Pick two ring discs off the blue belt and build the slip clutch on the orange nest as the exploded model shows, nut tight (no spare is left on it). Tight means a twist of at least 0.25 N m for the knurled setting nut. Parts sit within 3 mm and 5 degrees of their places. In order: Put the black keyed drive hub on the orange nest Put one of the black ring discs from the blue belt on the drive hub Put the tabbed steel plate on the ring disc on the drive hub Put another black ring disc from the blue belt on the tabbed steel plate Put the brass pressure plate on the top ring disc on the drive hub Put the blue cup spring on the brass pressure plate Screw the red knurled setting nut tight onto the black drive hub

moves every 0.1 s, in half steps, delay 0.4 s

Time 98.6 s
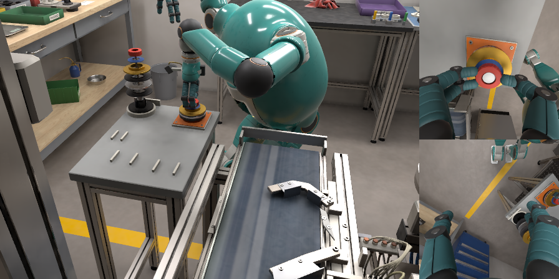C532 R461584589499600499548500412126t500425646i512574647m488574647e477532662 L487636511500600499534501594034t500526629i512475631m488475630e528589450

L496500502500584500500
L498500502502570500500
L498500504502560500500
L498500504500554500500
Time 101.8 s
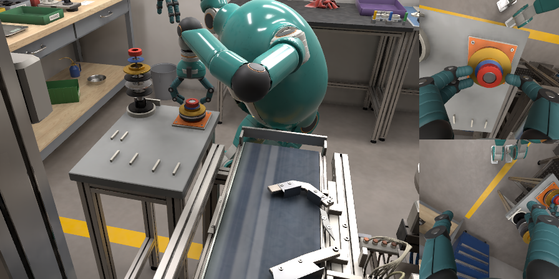C532 R461584589499600500548500412126t500425646i512574647m488574647e477532662 L487633511500600499600500490051t500535632i512466633m488466633e527591451

L513428445e555454489
L515438440
L510456453e542476494
L507478471e530476499
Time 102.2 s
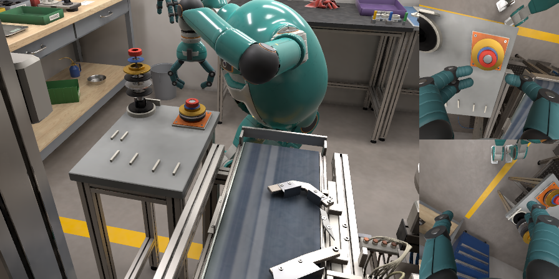C532 R461584589499600499548500412126t500425646i512574647m488574647e477532662 L488616505499600500600501490051t500535632i512466633m488466633e534576450

L503488486
hold
hold
hold
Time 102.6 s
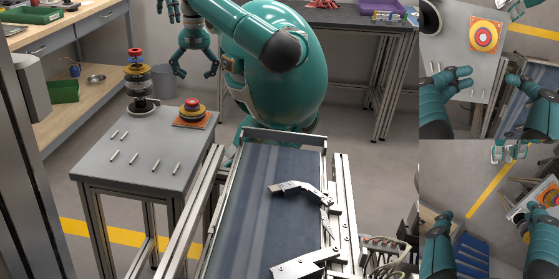C532 R461584589499600500548500412126t500425646i512574647m488574647e477532662 L491606495500600500600500490051t500535632i512466633m488466633e544571448

hold
hold
hold
hold
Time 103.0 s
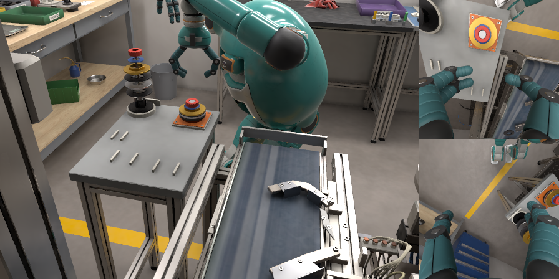C532 R461584589499600500548500412126t500425646i512574647m488574647e477532662 L491605495500600500600500490051t500535632i512466633m488466633e544570448

hold
hold
hold
hold
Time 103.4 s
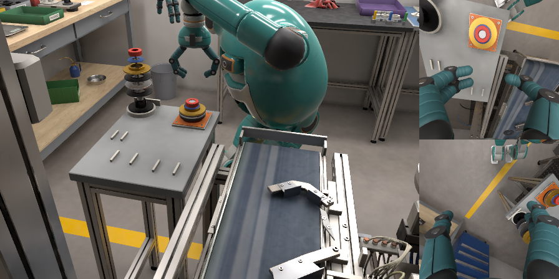C532 R461584589499600500548500412126t500425646i512574647m488574647e477532662 L491605495500600499600500490051t500535632i512466633m488466633e544570448

hold
hold
hold
hold
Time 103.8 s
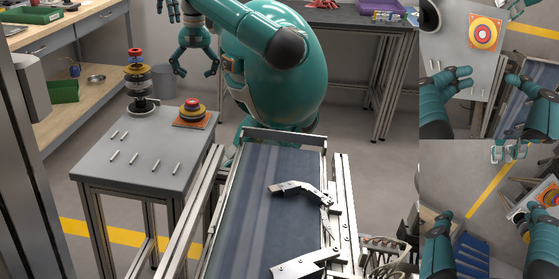C532 R461584589499600500548500412126t500425646i512574647m488574647e477532662 L491605495500600499600500490051t500535632i512466633m488466633e544570448

done
